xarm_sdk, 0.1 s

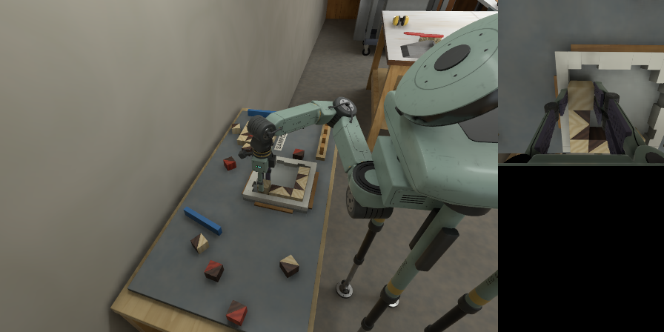R 569 -107 932, 1 -1 -100, -14 -99 0, 41. Base. Camera 457 563 1647, 17 -72 -68, -98 -17 -7
arm.set_servo_cartesian([569.0, -107.3, 931.8, 179.8, -0.6, -8.3])
arm.set_gripper_position(289)
base.move(0.0, 0.0, 0.0)

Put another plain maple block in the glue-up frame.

arm.set_servo_cartesian([567.3, -105.9, 918.9, 179.8, -0.6, -8.2])
arm.set_gripper_position(221)
base.move(-0.1, -0.1, 0.0)
